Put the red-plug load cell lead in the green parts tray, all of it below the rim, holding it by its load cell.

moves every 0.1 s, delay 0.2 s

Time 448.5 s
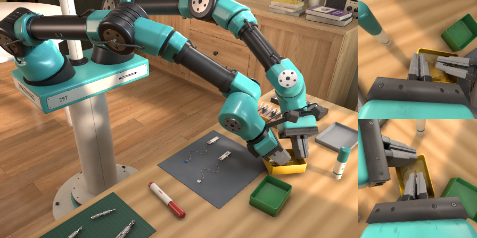C533 R571643422571571492499490400005 L583645425507568427401499489002

R486461496496494500500
R487456493495492499500
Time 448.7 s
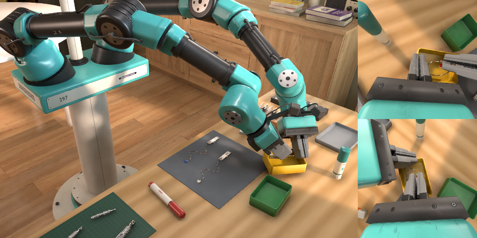C533 R570636421571570493500490401005 L583645425507568427401499489002

R490456490494491499500
R490457486493492498500 L501499500499499500500
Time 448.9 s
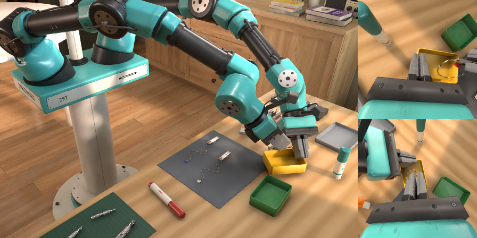C533 R567628421571570494504487401005 L583645425507568427401499489002

R489462484493493498500 L501499500498498500500
R486472480494494498500 L501498501496497499500
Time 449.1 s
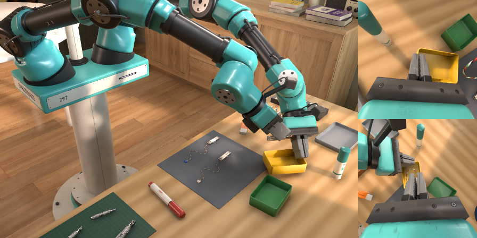C533 R564618418572569495511482402005 L583645425507568427401499489002

R484483477496495499500 L502498501495495499500
R482493475497496500500 L502498501494493500500
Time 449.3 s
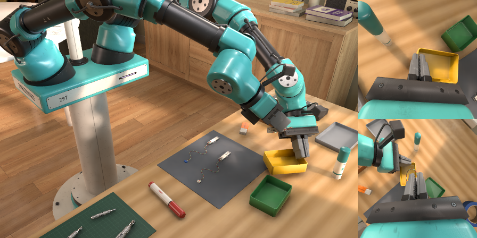C533 R562609415574568496516476404005 L584645425508567426401499488002

R481498474497498500500 L502498502493491500500
R480500473497499500500 L503497503493488499500
